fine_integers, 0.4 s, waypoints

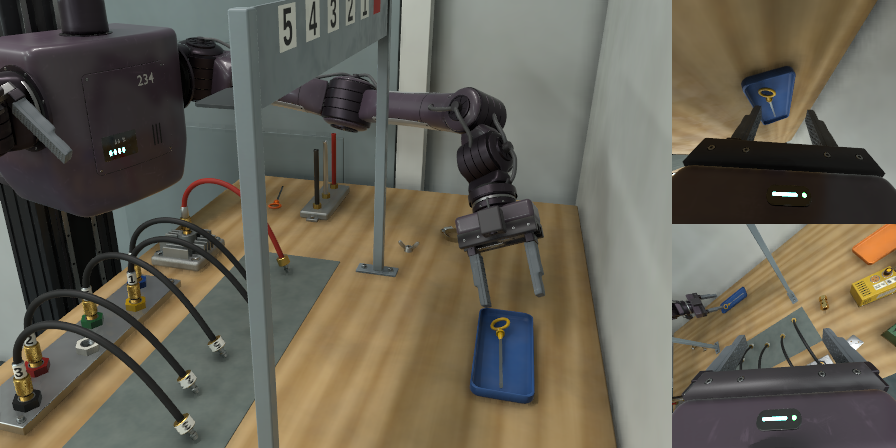R 360 -347 282, 72 17 -68, -9 -94 -33, 110. L 750 91 58, 44 -56 -70, 89 20 40, 64. Base. Camera 940 -670 493, -48 78 -40, 85 53 0
35998,-34707,28237,-26318,3031,-10938,11000,74990,9113,5795,16039,17212,-1448,6362,0,0,0

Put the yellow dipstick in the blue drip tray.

35953,-34682,28258,-26319,3024,-10962,11000,73297,11098,11559,16013,17245,-1432,10982,-8,-17,0
